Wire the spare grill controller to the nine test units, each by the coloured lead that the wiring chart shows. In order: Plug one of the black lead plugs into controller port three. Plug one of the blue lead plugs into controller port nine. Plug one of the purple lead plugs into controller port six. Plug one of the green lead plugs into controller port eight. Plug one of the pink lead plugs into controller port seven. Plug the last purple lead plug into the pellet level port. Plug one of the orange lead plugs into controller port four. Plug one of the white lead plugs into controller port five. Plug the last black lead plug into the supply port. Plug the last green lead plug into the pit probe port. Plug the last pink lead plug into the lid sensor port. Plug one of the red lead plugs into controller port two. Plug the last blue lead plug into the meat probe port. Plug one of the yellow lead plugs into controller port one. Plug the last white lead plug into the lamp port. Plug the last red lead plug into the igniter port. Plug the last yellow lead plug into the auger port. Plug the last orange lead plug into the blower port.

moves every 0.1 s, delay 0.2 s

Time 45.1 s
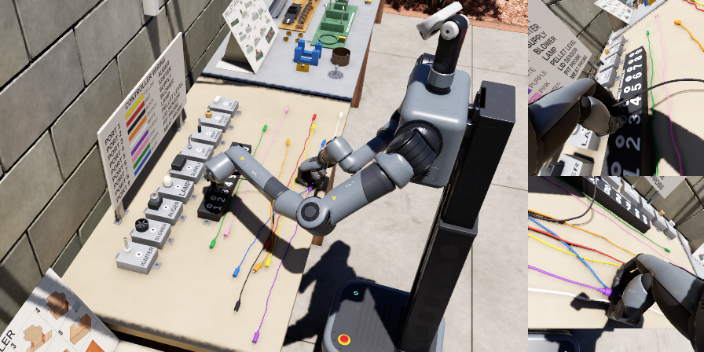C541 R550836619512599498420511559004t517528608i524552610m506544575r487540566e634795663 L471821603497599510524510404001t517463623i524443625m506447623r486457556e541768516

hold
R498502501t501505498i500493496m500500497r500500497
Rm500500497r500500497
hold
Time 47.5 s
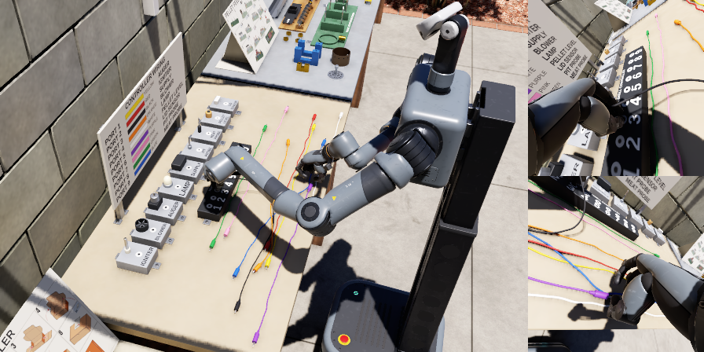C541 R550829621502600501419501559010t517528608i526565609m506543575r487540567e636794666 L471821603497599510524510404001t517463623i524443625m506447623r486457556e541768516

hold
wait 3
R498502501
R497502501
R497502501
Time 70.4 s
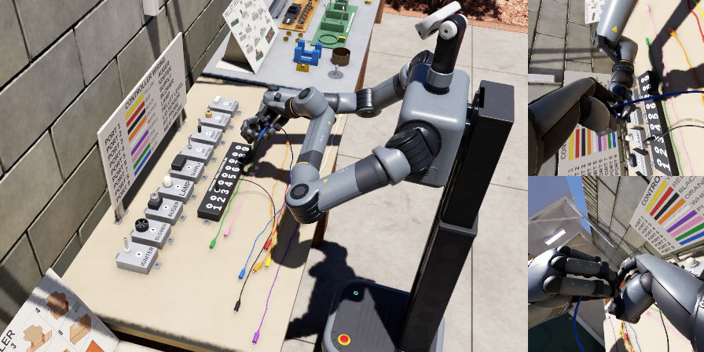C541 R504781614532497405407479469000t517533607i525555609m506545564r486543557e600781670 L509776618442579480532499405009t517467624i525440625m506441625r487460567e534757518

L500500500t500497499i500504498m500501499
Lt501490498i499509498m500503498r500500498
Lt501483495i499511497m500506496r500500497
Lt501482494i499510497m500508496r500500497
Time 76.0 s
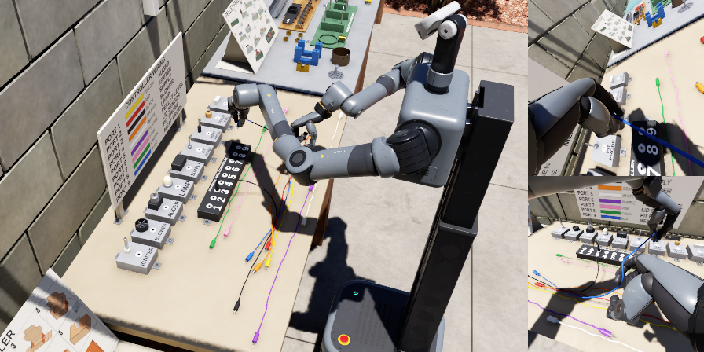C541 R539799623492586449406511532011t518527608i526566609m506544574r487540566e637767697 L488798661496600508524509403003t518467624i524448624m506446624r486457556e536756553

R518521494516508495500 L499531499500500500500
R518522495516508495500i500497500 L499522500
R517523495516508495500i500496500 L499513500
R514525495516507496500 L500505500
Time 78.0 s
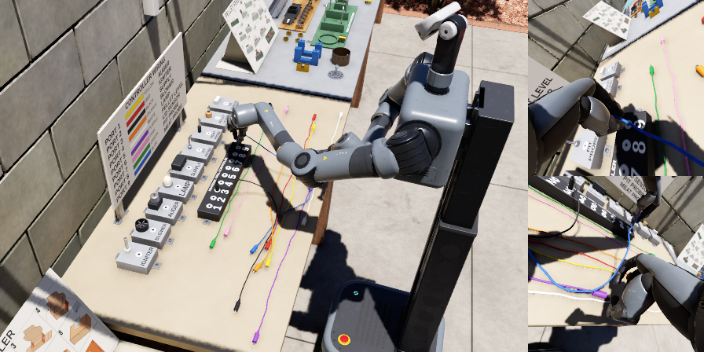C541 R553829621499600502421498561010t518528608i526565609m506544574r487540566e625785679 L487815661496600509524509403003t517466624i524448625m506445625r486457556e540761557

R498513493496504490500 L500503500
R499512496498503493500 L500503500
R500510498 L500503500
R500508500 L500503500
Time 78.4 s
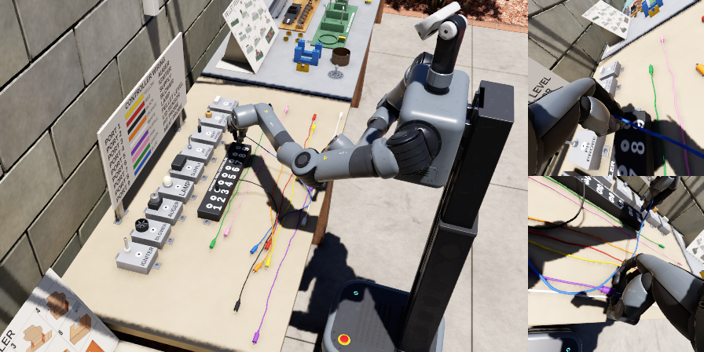C541 R552834619512599497425511565010t518528608i526565609m506544574r487540566e623788675 L487816661496600509524509403003t517466624i524448625m506445625r486457556e540762558

R500505500 L500503500
L500504500
R500503500 L500505500t501484495i499508497m500509496
L499505499t501482494m500510496
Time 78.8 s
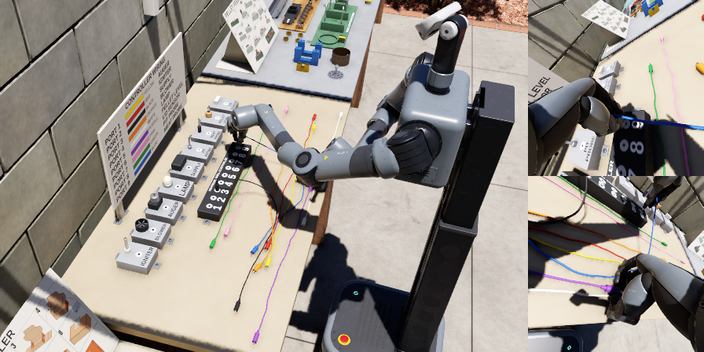C541 R552836619513599497425511565010t518528608i526564609m506544574r487540566e623789673 L488817661496600509524510403003t517466624i524448625m506445625r486457556e541762559

L499505499t502480493i499509496m500511495
hold
hold
L500502500
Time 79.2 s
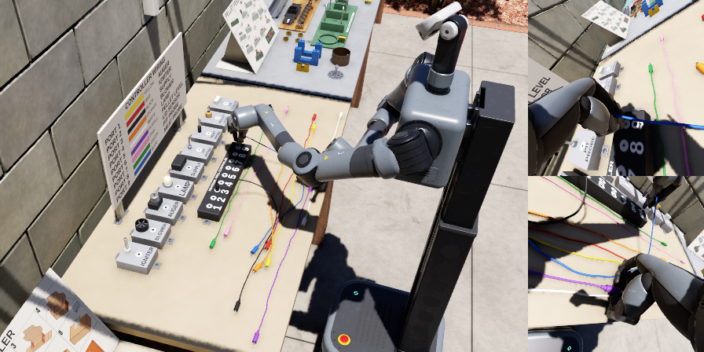C541 R552837619512599497425511565010t518528608i526564609m506544574r487540566e623789673 L487817662495599509524510403002t517466624i524448624m506446625r486457556e541762559

L500499500500500500500
L500498500
L499497500t501483494i499507497m500509495
Lt501486496i500506498m500508496
Ri500502501 L499498499
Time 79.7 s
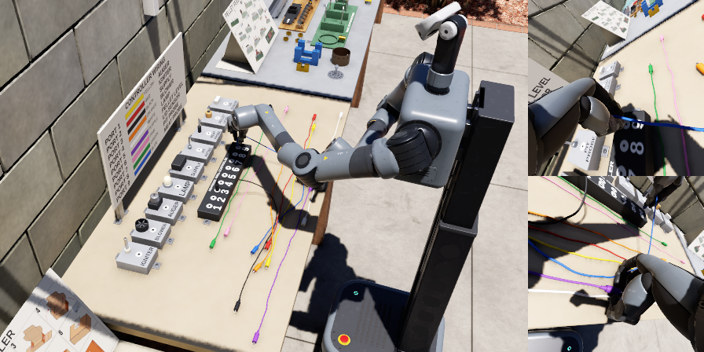C541 R552837619512599497425511565010t518528608i525564608m506544574r487540566e623789673 L488817662495599509524510403002t517466624i524448624m506446625r486457556e541762558

L500499500499500500500
L500500500
hold
hold
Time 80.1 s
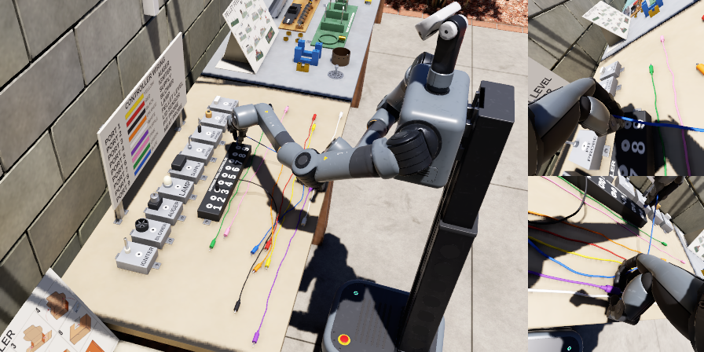C541 R552837619512599497425511565010t518527608i526564608m506544574r487540566e623789673 L487816661495599509524510403003t517466624i524448625m506445625r486457556e540762558

Ri500502502 L499500500500500498500
L498501500499500497500
L498501501498500497500
L498502501498500497500
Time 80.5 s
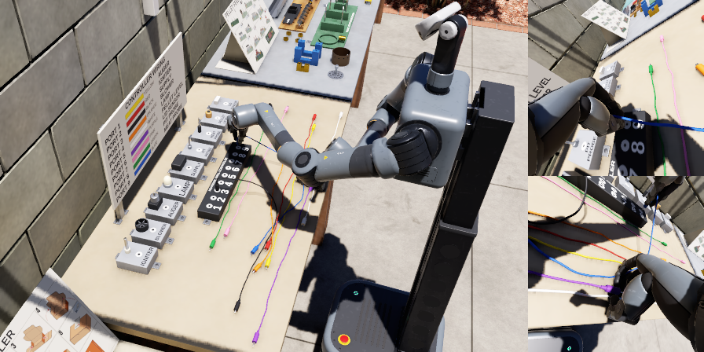C541 R552837619512599497425511565010t518527608i526564609m506544574r487540566e623789673 L487816661496600508524509403003t517466624i524448625m506445625r486457556e540761559

L498503501499500497500
L498503500
R501503500 L499503500
L500505500
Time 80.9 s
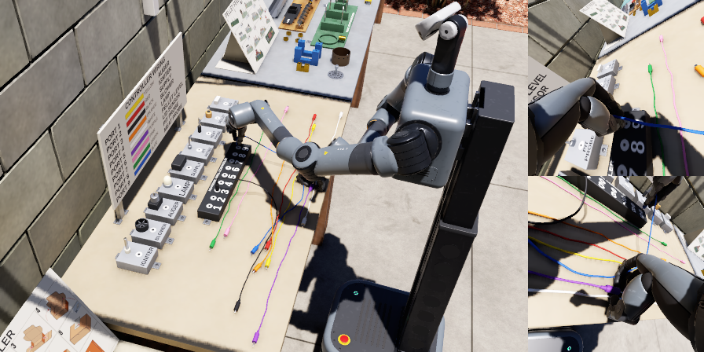C541 R552836619512599497425511565010t518527608i526564609m506544574r487540566e623789673 L487817662501600506524505403003t517466624i524448625m506445625r486457556e541759562

Ri500502501 L500506500t501483495i499508497m500509496
Lt502481493i499509496m500510495
L499506499t502480493i499510496m500511495
hold
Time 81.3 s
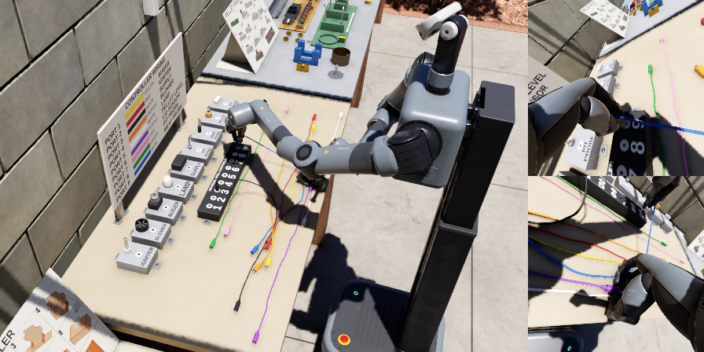C541 R552836619512599497425511565011t518527608i526565609m506544574r487540566e623789673 L487817662501600506524506403002t517466624i524448625m506446625r486457556e541758563

hold
Ri500501500 L500503499
L500500499
L500499500
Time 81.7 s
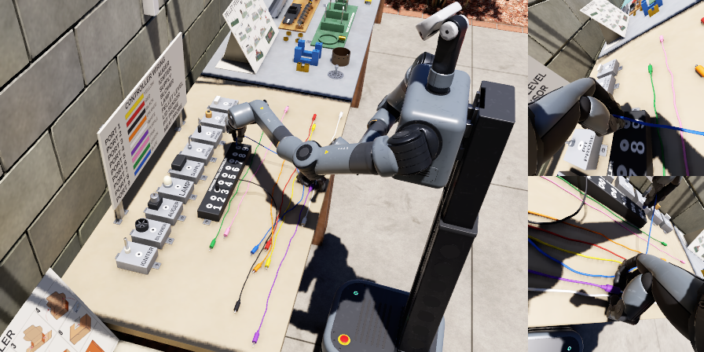C541 R552836618512599497425511565011t518527608i526565609m506544574r487540566e623789673 L487817662501600506524506403002t517465624i524448625m506446625r486457556e541759563

L501498500t501483494i499508497m500510495
Lt501485495i499507497m500509496
L500499499
Ri500502501
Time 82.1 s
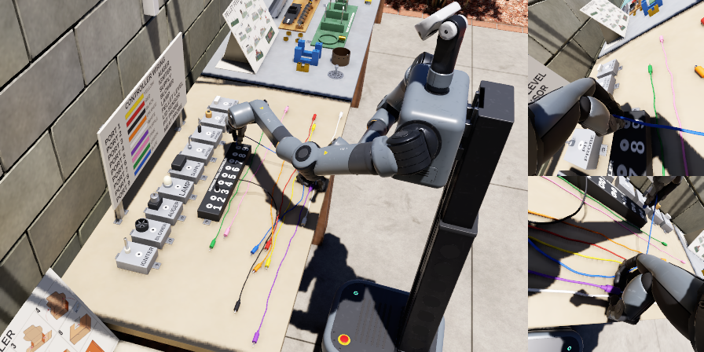C541 R552837619512599497425511565010t518527608i526564608m506544574r487540566e623789673 L487817662501600506525505403002t517465624i524448625m506445626r486457556e541759562

hold
L500500500
Ri500502502
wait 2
L500500501499500499500
L501501501
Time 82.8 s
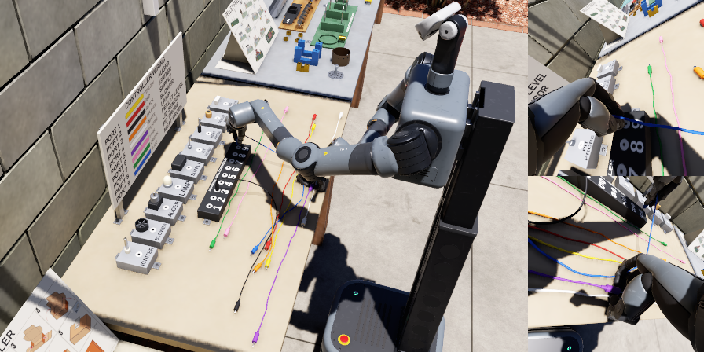C541 R552836619512599497425511565011t518527608i526565609m506544574r487540566e623789673 L487816661501600506525505403002t517466624i524448625m506445626r486457556e540759561

L501501501499501499500
L501502500499501499500
L500503500
L499504500
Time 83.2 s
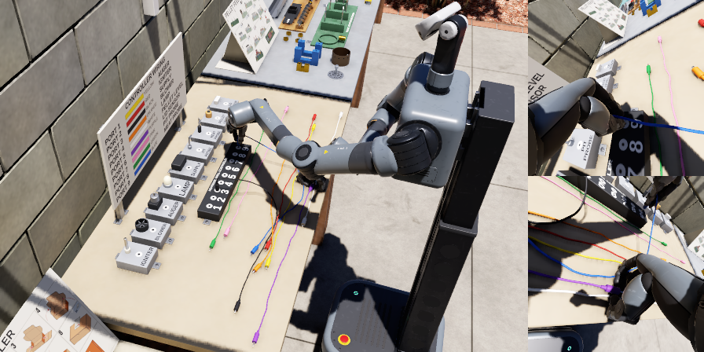C541 R552836619512599497425511565011t518527608i526565609m506544574r487540566e623789673 L488816661503600504524504403002t517466624i524448625m506445626r486457556e541758563

L499504501
L500503501
L500503500t501484495
Lt502482494i499509497m500510495
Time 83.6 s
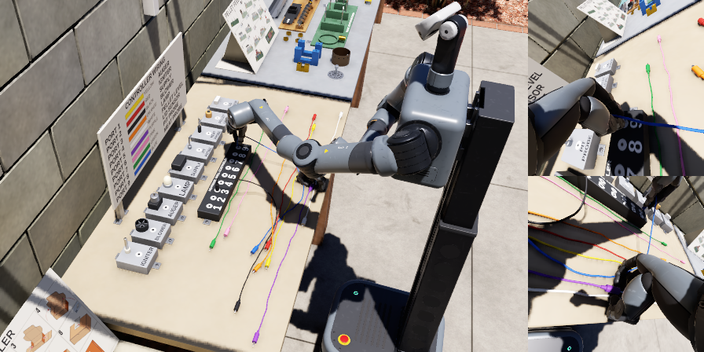C541 R552836619512599497425511565011t518527608i526565609m506544574r487540566e623789673 L488818662503600504524503403002t517466624i524448625m506445626r486457556e541758564

Lt502481493m500511494
Ri500501501 Lt502480493i499510496
hold
Lt502477491i499511495m500513494
L499505499t503472488i499513494m500515492
L499509498t503471488i499514494
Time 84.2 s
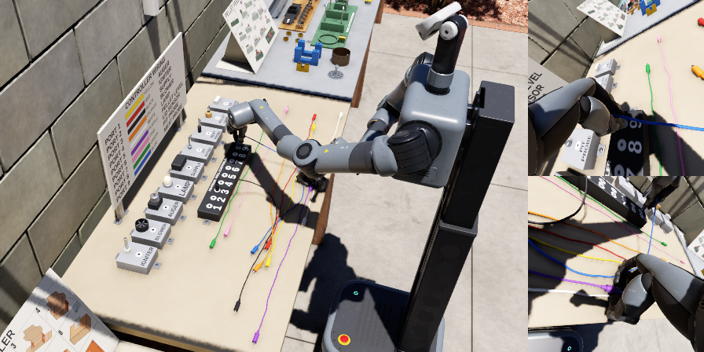C541 R552836619512599497425511565011t518527608i526565609m506544574r487540566e623789673 L488818662503600504524503403002t517466624i524449625m506446625r486457556e541758564

L499512498
Ri500501500 L499514498
L499515497
Ri500501500 L499517497
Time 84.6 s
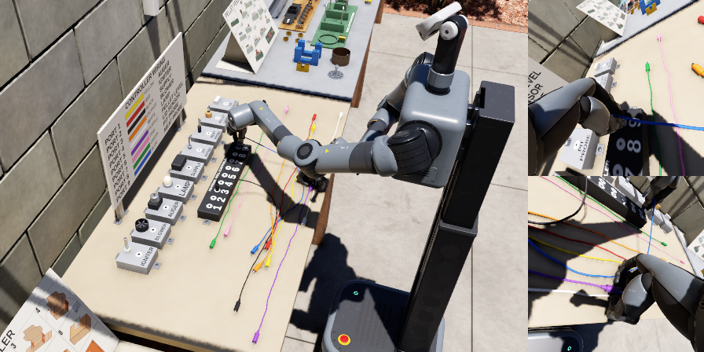C541 R552836619512599497425511565011t518527608i526565609m506544574r487540566e623789673 L488819661502600505524504403001t517465624i524449625m506446625r486457556e542758564

L499517497
hold
hold
Rt500505499i500495500
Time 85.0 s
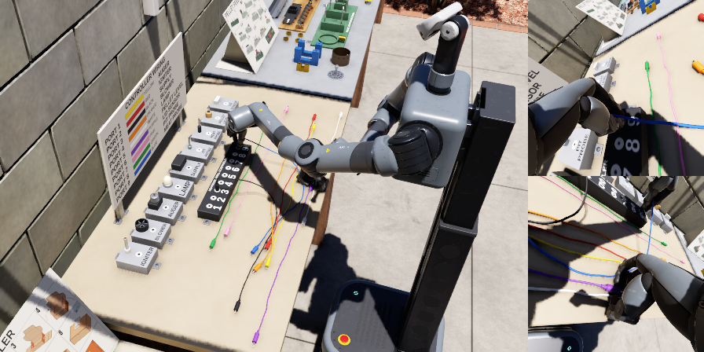C541 R552836618512599497425511565011t518527608i526566609m506544574r487540566e623789673 L487821661502600505524504403000t517464624i524450624m506445625r486457556e542758565

hold
R499502501
Ri500495500
Ri500495500
Ri499495500
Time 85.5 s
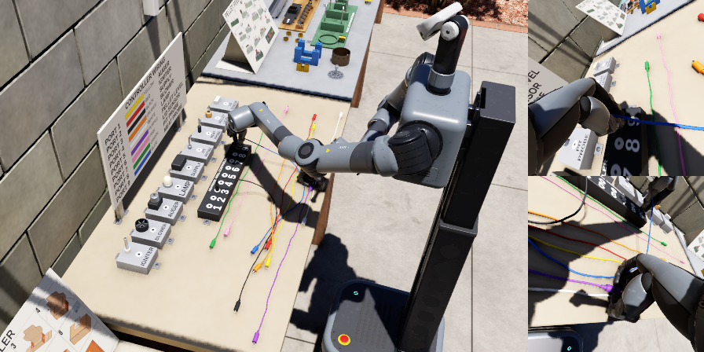C541 R552836619512599497425511565005t518532607i525563609m506544574r487540566e623789673 L487821661502600505524504403000t517464624i524450624m506445625r486457556e542758565

Rt499502500i499494499
Rt499503500i499494499
Rt500499500i500499499
Rt501502499i500497498
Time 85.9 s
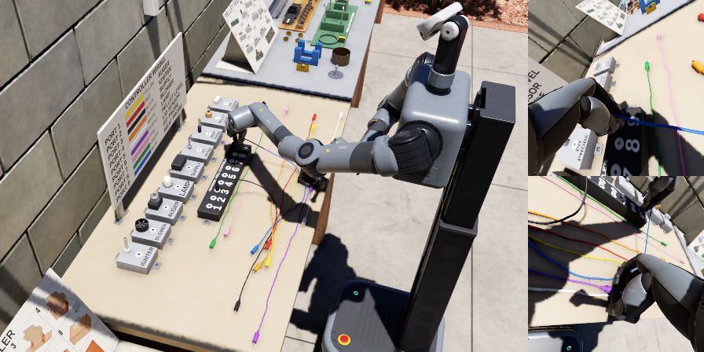C541 R552836619512599497425511565002t518533607i525558609m506544574r487540566e623789673 L487821661502600505524504403000t517464624i524450624m506445625r486457556e542758565

Rt501504498i500495497m500500497r500500497
hold
Rm500500497r500500497
Rm500500497r500500497
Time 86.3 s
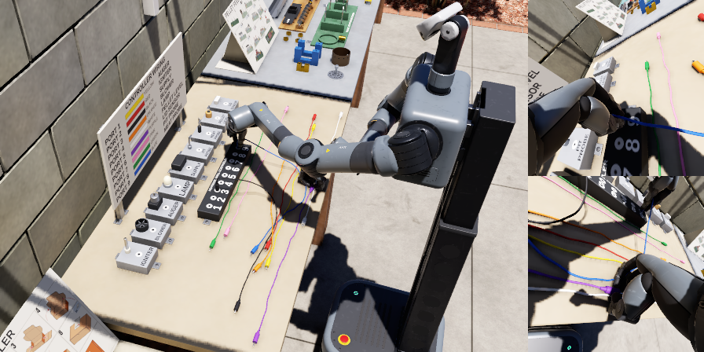C541 R552836618513599497425511565001t517533607i525557609m506544574r487540566e623789673 L487821661502600505524504403000t517464624i524450624m506445625r486457556e542758565

Ri500496498m500500497r500500497
Rm500500497r500500497
hold
Rm500500497r500501498
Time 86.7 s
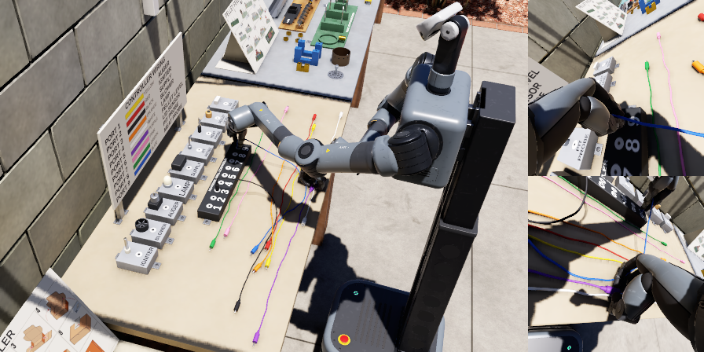C541 R552836618513599497425511565001t517533607i525556609m506544569r487540561e623789673 L487821661502600505524504403000t517464624i524450624m506445625r486457556e542758565

hold
hold
R499499502t501506498i499493497r500501500 L500506499499500500500t501485495i499507497m500508496
R500496504t501510496i499490495r500501499 L500501500500500500500t500499500i500501500m500501500
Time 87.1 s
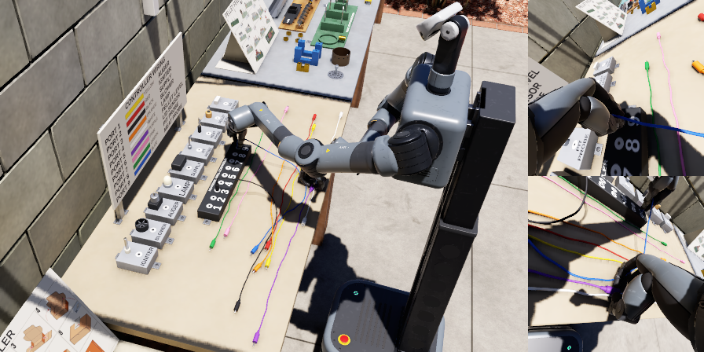C541 R552836618513599497425511565001t517533607i525556609m506544566r487541559e623789673 L487821661502600505524504403000t517464624i524450624m506445625r486457556e542758565

R503493510i499490494m500501499 L500501500t500501500i500499500m500499500e497499496
R506489515t502511496i499489494m500501498r500501499 L500500500t500501500i500499500m500499500
R508486520499499500500r500501499 L500499499t500501499i500498499m500498499
R509482522 L499496500t500502499i500497499m500498499
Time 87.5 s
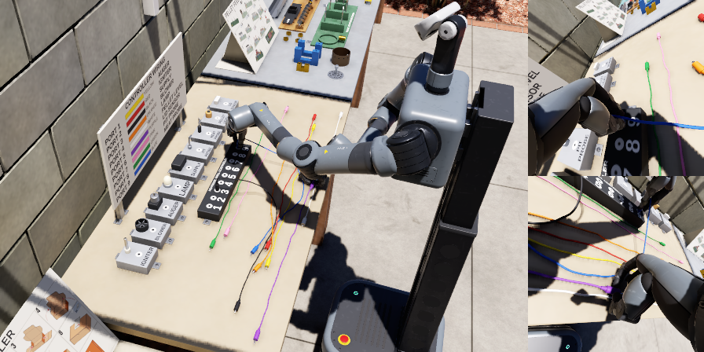C541 R553834621513599497425512565000t516534607i525556609m506545565r487542558e624788675 L488820661502600505523504403004t517467624i524449625m506443626r486457556e541759564

R507471518498499501500r500500499e512487519 L499489500t500508500i501484501m500491499r500501504
R505462512496498501500e508487517 L500482499t500510500i502482500m500489499r500501505
R501458508494497502500e506488514 L501475499t500506500i501488500m500492500r500501505
R499459505493496503500e506490511 L500470499t500501500i500497500m500497500r500501506
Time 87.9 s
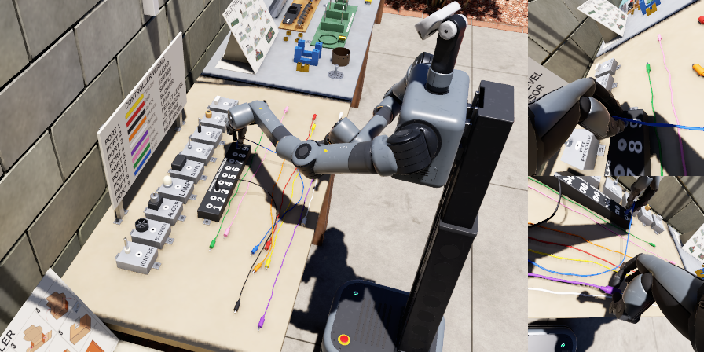C541 R556826629513599495424513564000t516534607i525556610m506545564r486543557e630783682 L487818662502600505524504403012t516470623i524443624m506440625r487458557e541758563

R494467501490495504500e508493507 L500467500t500498500i500501500r500501505
R489477499487493505500e515504496 L500466499r500501504
R485484498486493506500e520511488 L503466496499500502500
R484488498485493506500e517508491 L505468492499500504500
